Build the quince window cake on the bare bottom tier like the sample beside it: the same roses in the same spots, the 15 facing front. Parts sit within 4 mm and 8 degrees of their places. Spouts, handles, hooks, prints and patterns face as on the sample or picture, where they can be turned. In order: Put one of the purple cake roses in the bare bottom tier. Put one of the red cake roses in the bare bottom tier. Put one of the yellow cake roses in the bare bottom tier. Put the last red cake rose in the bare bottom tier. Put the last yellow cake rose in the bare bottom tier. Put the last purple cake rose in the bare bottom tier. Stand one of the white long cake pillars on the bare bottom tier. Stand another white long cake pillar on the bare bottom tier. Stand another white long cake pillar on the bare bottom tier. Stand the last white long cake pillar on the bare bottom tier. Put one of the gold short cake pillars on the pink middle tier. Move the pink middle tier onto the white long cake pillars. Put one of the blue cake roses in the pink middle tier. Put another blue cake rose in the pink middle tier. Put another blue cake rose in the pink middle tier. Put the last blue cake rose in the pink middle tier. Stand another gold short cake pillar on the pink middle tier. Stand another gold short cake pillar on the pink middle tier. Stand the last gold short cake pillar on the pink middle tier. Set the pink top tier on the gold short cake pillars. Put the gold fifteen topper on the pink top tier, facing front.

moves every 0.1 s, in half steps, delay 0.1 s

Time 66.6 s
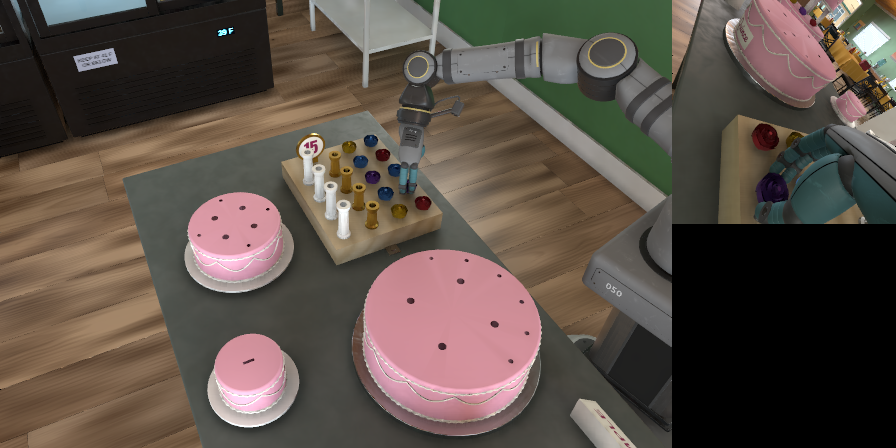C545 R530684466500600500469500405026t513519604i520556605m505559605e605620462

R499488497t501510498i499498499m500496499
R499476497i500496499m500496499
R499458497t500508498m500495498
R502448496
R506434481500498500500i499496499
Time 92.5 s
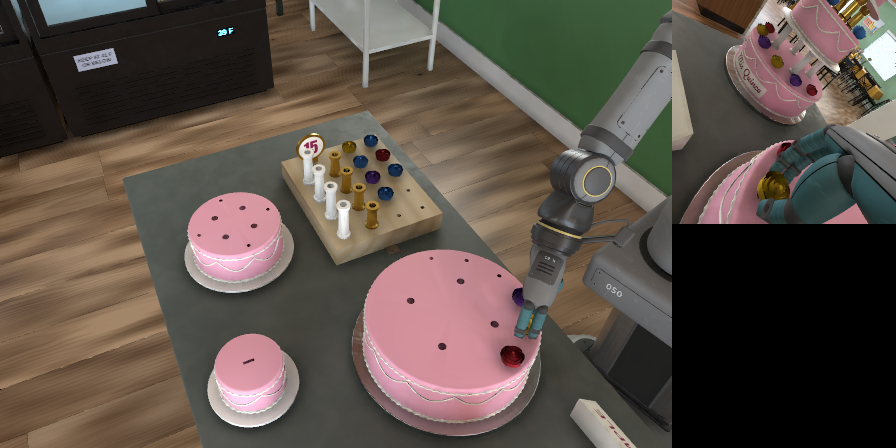C545 R562668370500600500445500417022t512521604i520556605m505557606e625574430

R498514499
R498516499
R498516499
R498500499
hold
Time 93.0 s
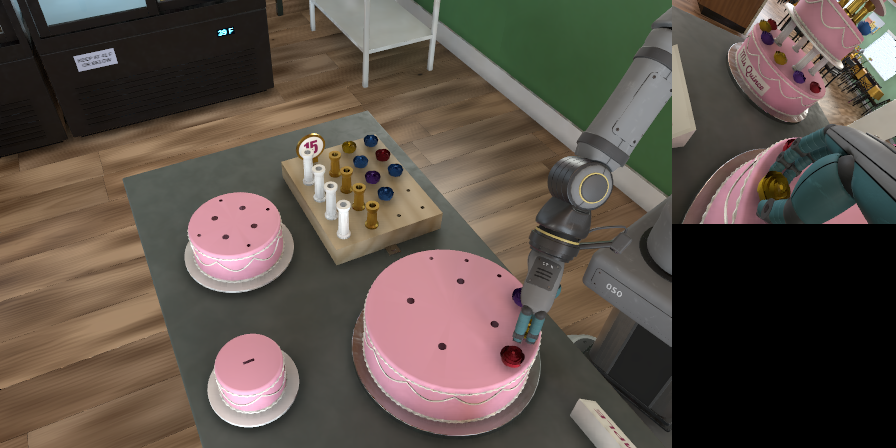C545 R562670370500600500445500417022t512521604i520555605m505557605e623574430

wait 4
Rt502518495
Rt501509498i499496499m500495498
Rt500499500i500501500m500500501
Rm500501500
Rt500499500i500502500m500502500
Rt500499500i500502500m500502499
Rt500498500i500503500m500503500
Rt500497500
Rt500499500i500501500m500501500
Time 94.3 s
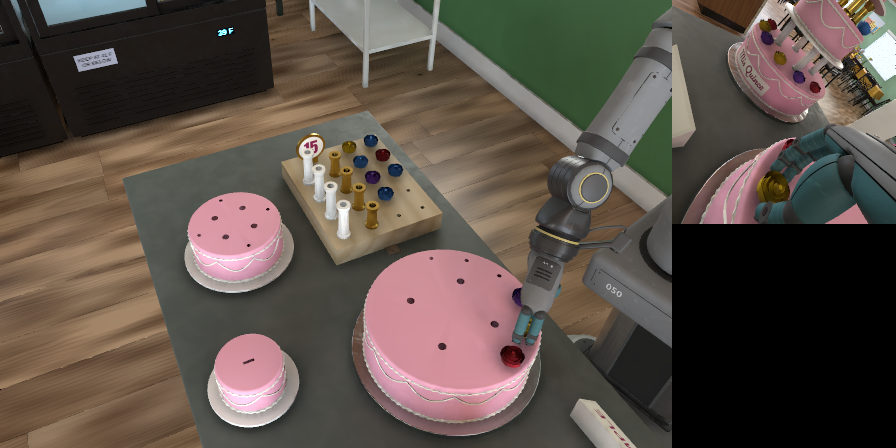C545 R562670370500600500445500417030t512517605i520560605m505561606e623574430

R500490500t500496500i500505500m500505500
R499472502
R494464515500502500500m500503500
R485468535500508500500
R474478563500516500500
